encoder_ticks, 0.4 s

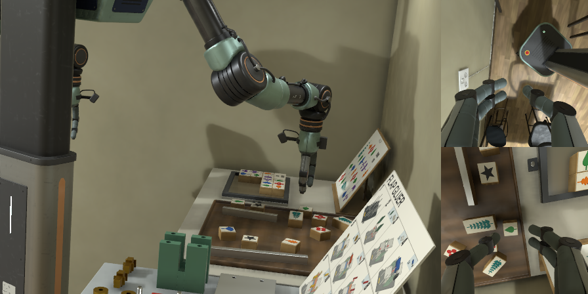R joints -1 36 85 37 -82 -24, 415 -455 91, 4 1 -100, 93 35 5, 46, tips 0 -32 146, 12 31 147, -12 31 147. L joints -36 -3 129 -3 -93 33, 220 229 118, 0 0 -100, -82 -58 0, 25, tips 0 22 145, 12 -21 146, -12 -21 146. Torso joints 894. Base. Camera -1198 -1247 560, 81 54 -21, 57 -82 9
2032,2453,3013,2466,1118,1776,46,0,-32,146,12,31,147,-12,31,147,1633,2010,3518,2015,992,2423,25,0,22,145,12,-21,146,-12,-21,146,894,0,0,2048

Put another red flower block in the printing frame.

1994,2538,2929,2557,1184,1744,46,0,-33,146,12,31,147,-12,31,147,1633,2011,3518,2016,992,2424,26,0,23,145,12,-21,146,-12,-21,146,894,0,0,2048
